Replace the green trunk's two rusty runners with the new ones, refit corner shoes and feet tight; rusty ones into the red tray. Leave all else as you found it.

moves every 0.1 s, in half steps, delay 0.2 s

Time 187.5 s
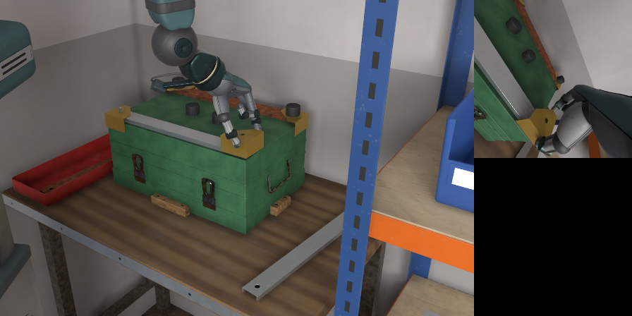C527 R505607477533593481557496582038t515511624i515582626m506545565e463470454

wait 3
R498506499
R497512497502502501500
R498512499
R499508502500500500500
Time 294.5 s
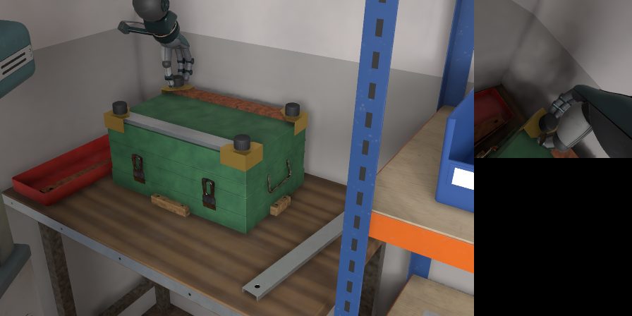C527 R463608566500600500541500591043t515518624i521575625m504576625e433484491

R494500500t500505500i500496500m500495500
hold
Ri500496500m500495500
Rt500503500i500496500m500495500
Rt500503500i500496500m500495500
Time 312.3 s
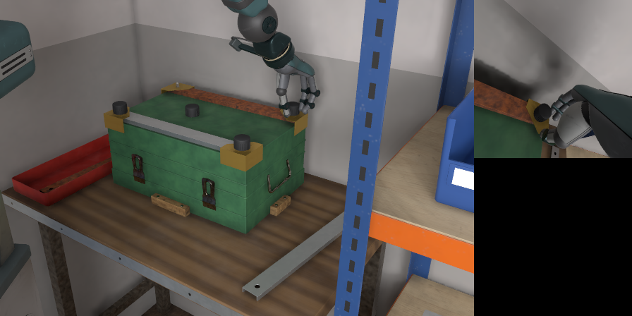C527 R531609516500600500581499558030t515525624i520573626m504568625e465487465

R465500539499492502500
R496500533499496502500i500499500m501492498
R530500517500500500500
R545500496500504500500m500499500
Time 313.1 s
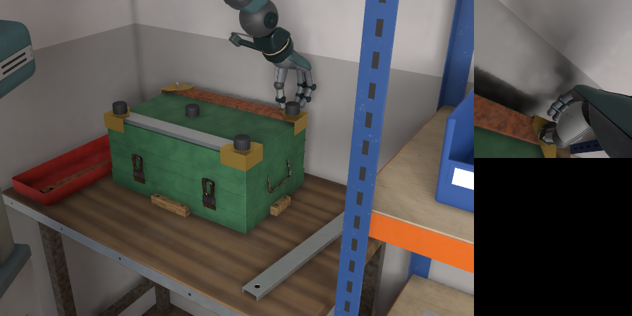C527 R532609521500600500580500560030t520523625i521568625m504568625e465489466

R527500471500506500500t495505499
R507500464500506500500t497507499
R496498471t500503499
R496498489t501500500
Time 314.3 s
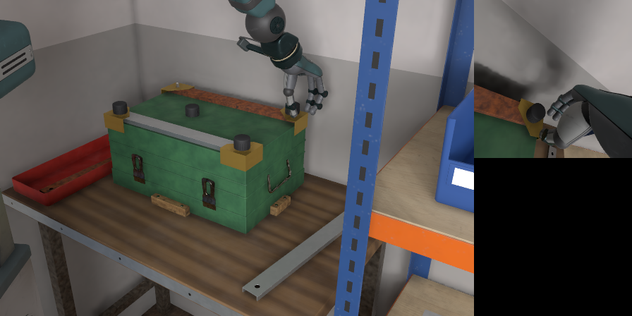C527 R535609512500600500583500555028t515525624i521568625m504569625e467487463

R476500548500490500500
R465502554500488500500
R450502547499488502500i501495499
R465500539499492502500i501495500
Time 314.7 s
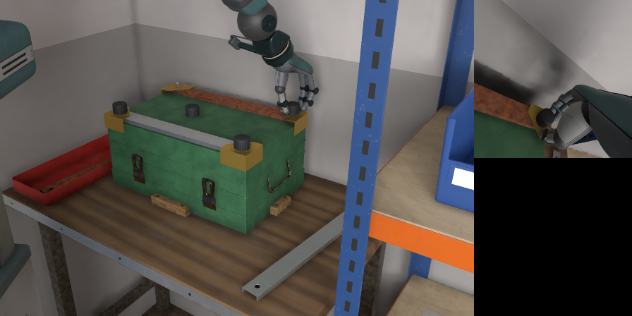C527 R530609519501600500580499560031t515525624i521571626m504571626e464487466

R494502535i500499500m501493499
R530500517500502500500m500495499
R546500495500506500500i500501500m500499500
R534498471501508498500
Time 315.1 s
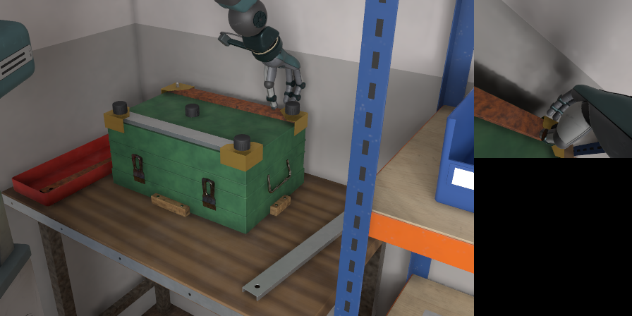C527 R528609525500600500578500563027t515525624i521567625m504568625e463489469

R516500459500508500500
R524500462500506500500t495501500
R537500471500506500500t494503500
R527500468501506498500t494506500
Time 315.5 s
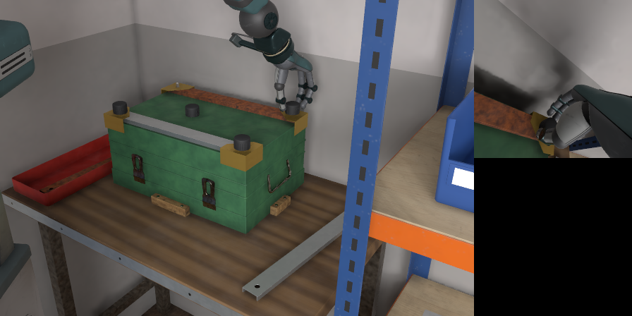C527 R533609519500600500581500558032t519521625i521568625m504568625e466489466

R504500461500506500500t496508499
R479498469500502500500t499504499
R466498490500498500500t501500500
R468500523500494500500t502498500
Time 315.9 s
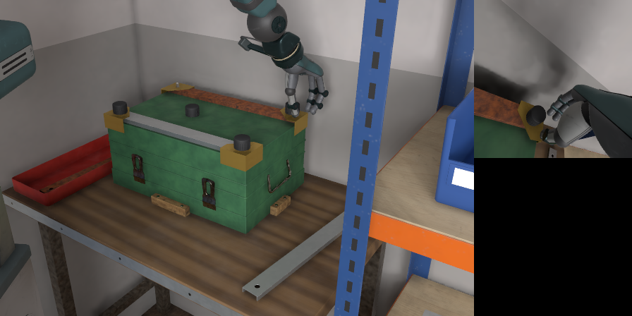C527 R535609512500600500583500555026t513527624i521568625m504568625e467487463

R476502548500490500500
R463502553500488500500t501499500
R449500546500488500500i501495499
R465500539499492502500i500495499
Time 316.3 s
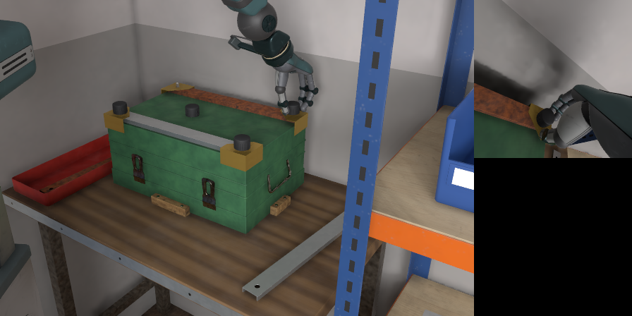C527 R529609519501600500580499560031t515525624i521571626m504571626e464487466

R496502536i500499500m501493498
R530502517m500495499
R545500496500504500500m500499500
R534498471501508498500
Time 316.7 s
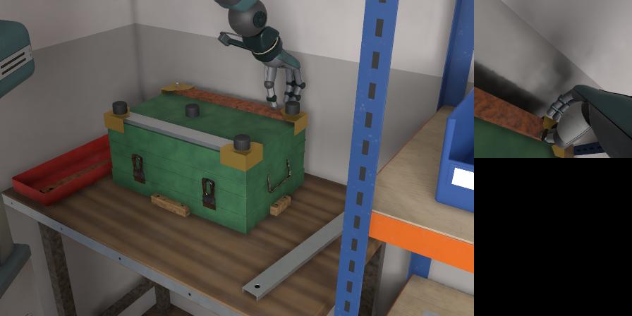C527 R528609525500600500578500563028t515525624i521568625m504568625e463489469

R518500457500508500500m500501500
R524500462500508500500
R537500471500508500500t494503500
R527498468501506498500t494506499
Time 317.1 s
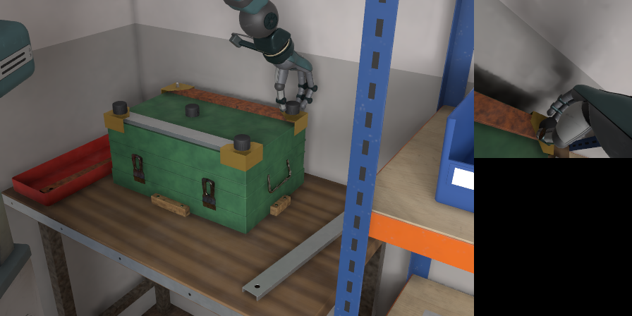C527 R533609519500600500581500558032t519521625i521568625m504568625e466489466

R504500461500504500500
R479500469500502500500t500503499
R466498490500498500500t502500500
R469500524500494500500
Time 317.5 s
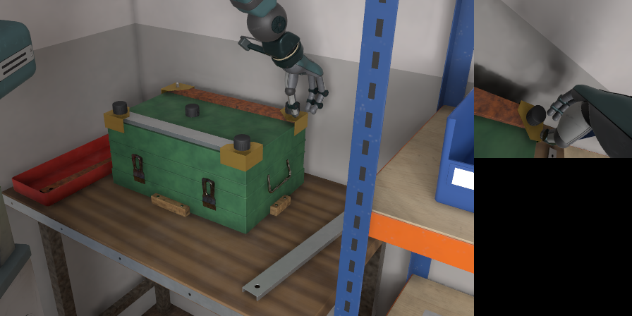C527 R535609512500600500583500555027t513526624i521568625m504568625e467487463

R476502548500490500500
R463502553500488500500
R449502546499488502500t500499500
R467500540499492502500i500496499
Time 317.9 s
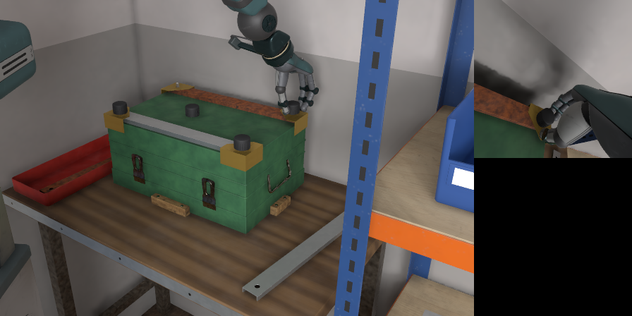C527 R529609519501600500580499560030t515526624i521571626m504571626e464487466

R496502533i500499500m500493499
R531500516500502500500
R546500495500506500500m500499500
R534498471500508500500
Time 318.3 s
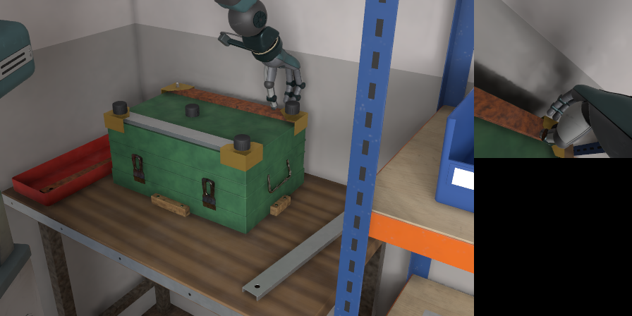C527 R528609525500600500578500562027t515525624i521568626m504568625e463489469

R516500459500508500500m500501500
R522500464501506498500
R536500473501506498500t497505500
R526500469500506500500
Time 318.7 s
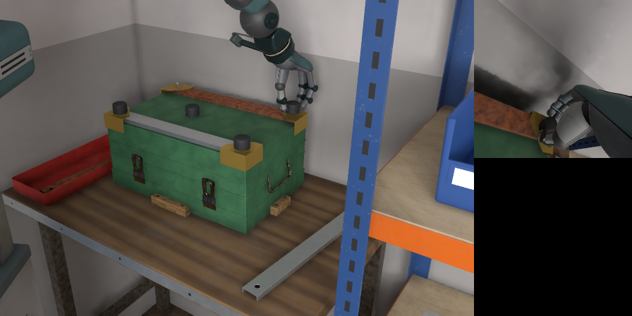C527 R533609518500600500581500558032t516521625i521568626m504568625e466489465

R502500463500506500500t500506500
R479500466500502500500t501502500
R466498487500498500500t501499500
R471500522500494500500
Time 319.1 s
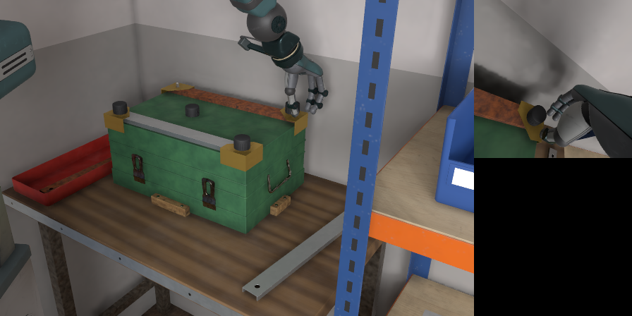C527 R535609512500600500583500555026t514527625i521568626m504568625e467487463

R477502549500490500500t500494500i500505500m500504500
R463502553500488500500t500492500i500506499m500507500
R450502544500488500500i500505499
R469500537500492500500i500503500m500502500
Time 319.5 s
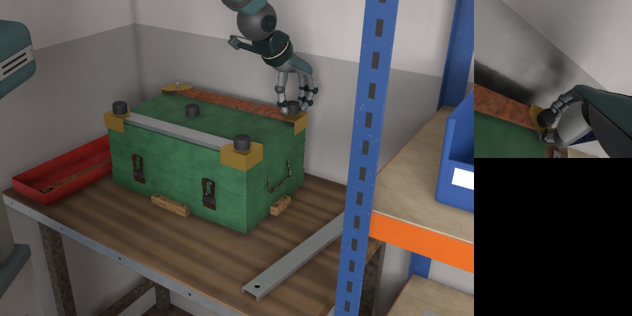C527 R529609519501600500580499560037t515522625i521574626m504574626e464486466

R500500531m500499499
R522498508499502502500i500499500
R527498481500506500500
R526496467500508500500
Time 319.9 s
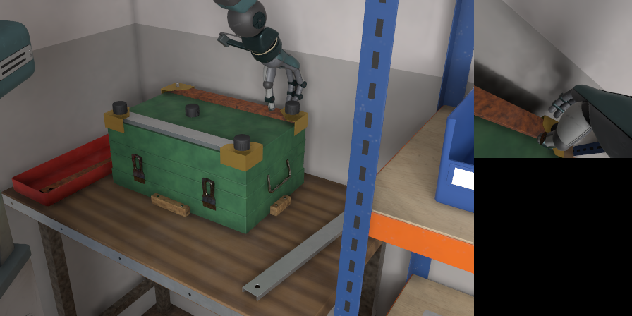C527 R527609524500600500578500562043t515518625i521577626m504576625e463488468

R521496468500506500500
R514500483500504500500
hold
R501500498
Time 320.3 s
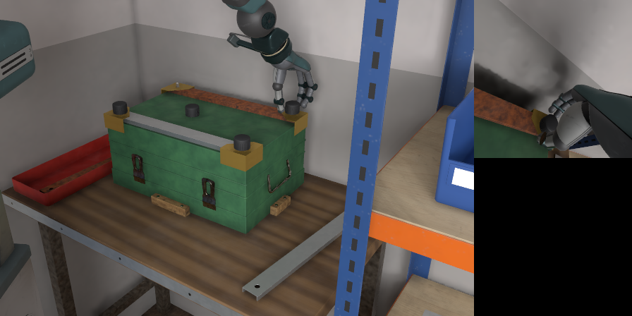C527 R531608519500600500581500559043t515518625i521576625m504576625e465487466

hold
hold
hold
hold
Rt500506500i500495500m500496501
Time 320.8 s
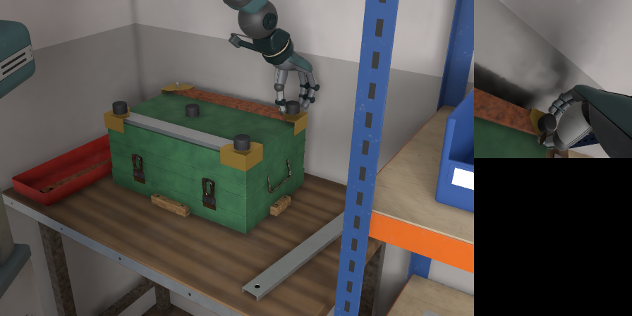C527 R531608519500600500581500559043t515518625i521576625m504576625e465487466

R497500500
Rt500506500i500495500m500495500
Rt500505500i500495500m500494500
Rt500505500i500495500m500494500
Rt500505500i500495500m500495500
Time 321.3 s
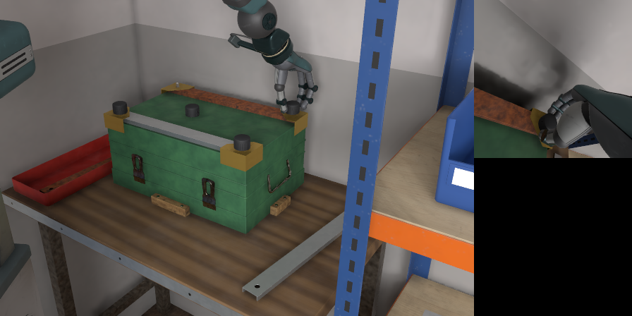C527 R531608519500600500581500559030t515525625i521570625m504570625e465487466

Rt500500499i500500499m500494500
R500500500t500503499i500498499m500499499
Rt501508498i500495499m500498499
Rm500499499
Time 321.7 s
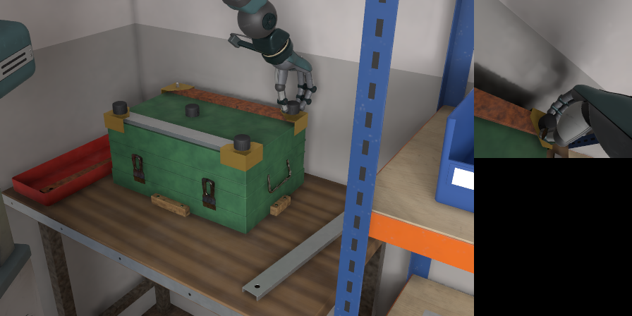C527 R531608519500600500581500559027t515525625i521569625m504566626e465487466

Rm500498499
Rt500506499
hold
Rt500507499
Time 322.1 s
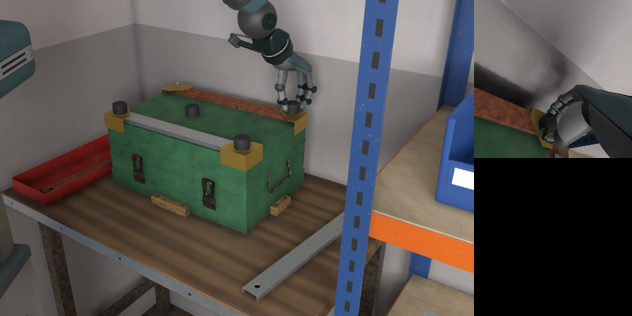C527 R531608519500600500581500559025t515527624i521568625m504566625e465487466

hold
hold
R500498500
R500496500t501507498
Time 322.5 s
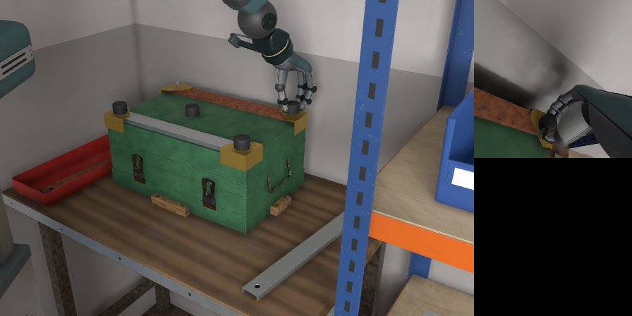C527 R531608519500600500581500559025t515527625i521568626m504566625e465487466

R500494500i499495499
R500492500m500497499
hold
hold
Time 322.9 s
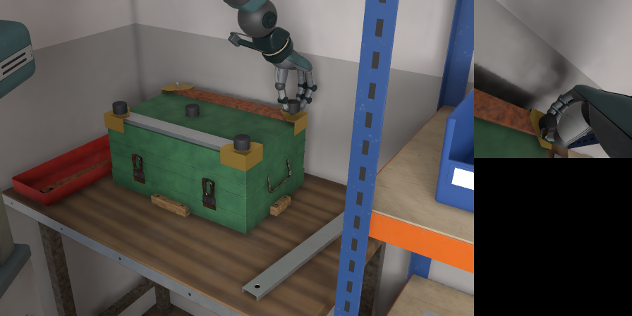C527 R531607519500600500581500559025t515527624i521568626m504566625e465487466

Rt501508498i500494498
hold
R500498500
R498486499i500494499
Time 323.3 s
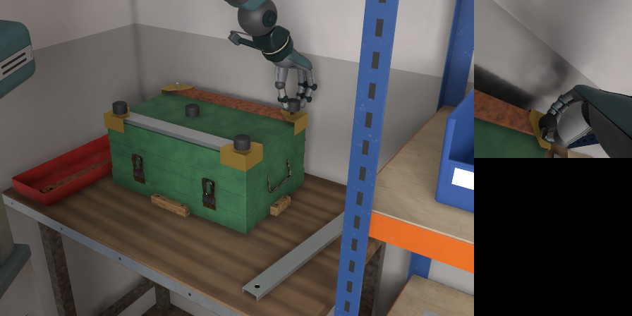C527 R531607519500600500581500559025t515527624i521568625m504566625e465486465

R493472499
R467472499500496500500
R440482497500494500500
R413492495500490500500
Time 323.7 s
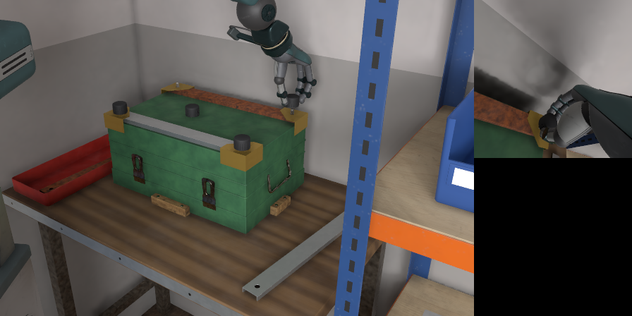C527 R529603518500600500580500560025t515527624i521568625m504566625e463482465

R397498495500488500500
R389500493500488500500
R391502492499488502500
R403504494499488502500
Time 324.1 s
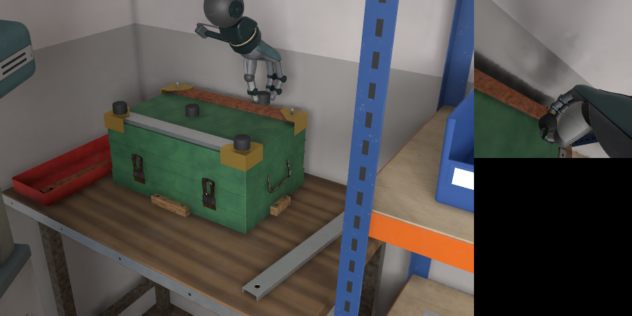C527 R509602517501600500576499566025t515527624i521568625m504566625e456473466

R420510496499490502500
R447518497
R470526501500496500500
R489530504500498500500
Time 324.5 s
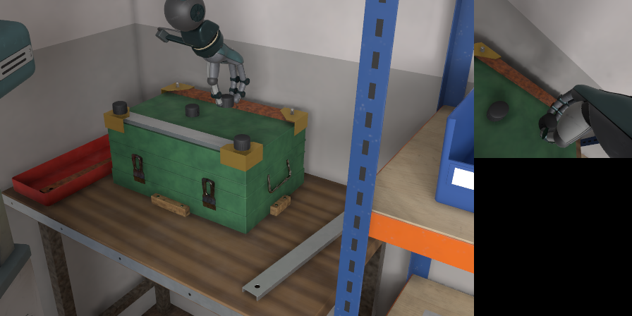C527 R492604515500600500571500571025t515527624i521568625m504566625e451470469

R496532502
R499530502
R500526500
R500516500
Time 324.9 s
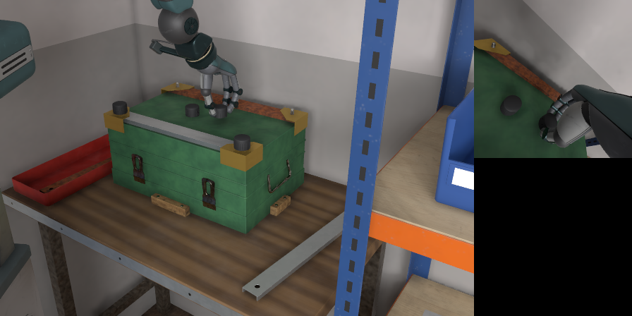C527 R491610516500600500570500571025t515527624i521568625m504566625e453475471

Rt501506499i499495499m500498499
Rt500502500i500498500m500499500
Rt500499500i500501500m500501500
Rt500497500i500503500m500504500
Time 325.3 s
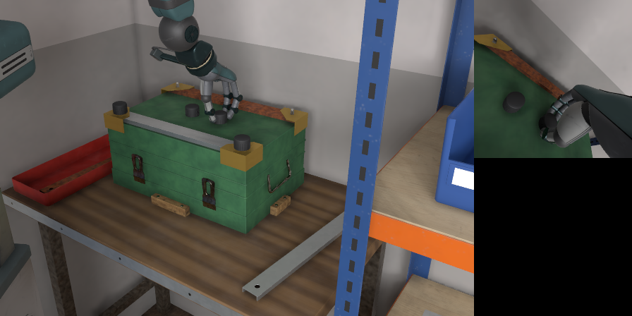C527 R491612516500600500570500571025t515527624i521568626m504566625e453476472

Rt500495500i500505500m500506500
Rt500491500i500509500m500509500
Rt500493500i500505500
hold
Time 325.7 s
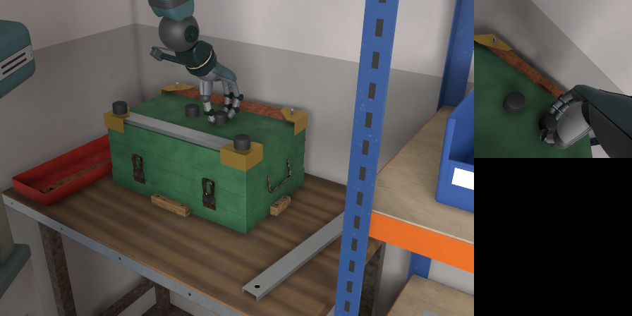C527 R491612516500600500570500571037t515521624i521574626m504572625e453476472

hold
hold
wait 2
R500478500
R500456500
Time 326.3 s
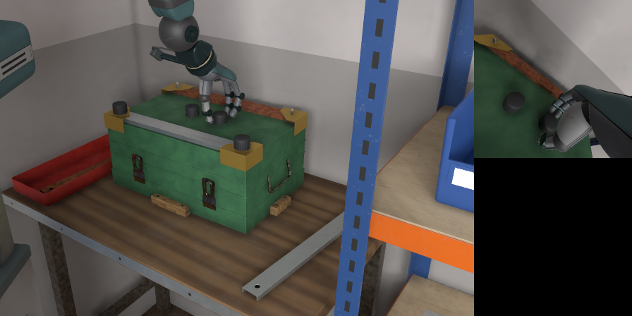C527 R491612516500600500570500571044t515517624i521576626m504576625e453476472

R506444500
R514448499498498499500
R546462502494494495500
R577478505489492491500
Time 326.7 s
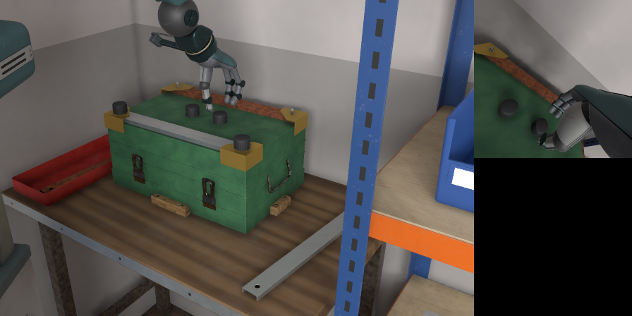C527 R492602515501600500570500571044t515517624i521576626m504576625e450469469

R600492506488490490500
R610498503488488487500
R612500503486486486500
R611500502485484487500
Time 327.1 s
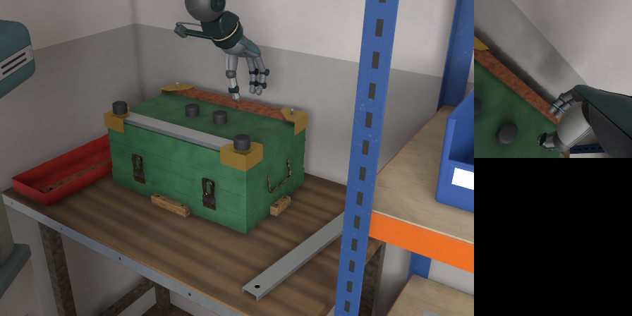C527 R511600516508599492565501576044t515517624i521576626m504576625e455472466

R592512502488488490500
R570524501492490491500
R537534500
R513534500
